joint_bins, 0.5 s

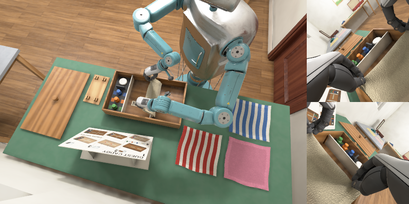R joints 96 -3 -99 101 55 -110 130, 443 29 148, 8 -4 -100, 87 -49 9, 0, tips 15 44 122, 21 56 124, 5 56 124. L joints 64 45 -53 97 73 -62 -8, 560 172 148, 6 -7 -100, -65 75 -9, 0, tips 20 -46 122, 21 -60 126, 5 -52 122. Torso joints 292. Base. Camera 628 518 1063, -13 -35 -93, -89 45 -4

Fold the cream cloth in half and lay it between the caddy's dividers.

126 133 105 122 112 145 131 1 128 128 128 128 128 128 128 128 128 121 111 125 102 124 149 112 0 128 128 128 128 129 128 128 128 128 128 128 128 128
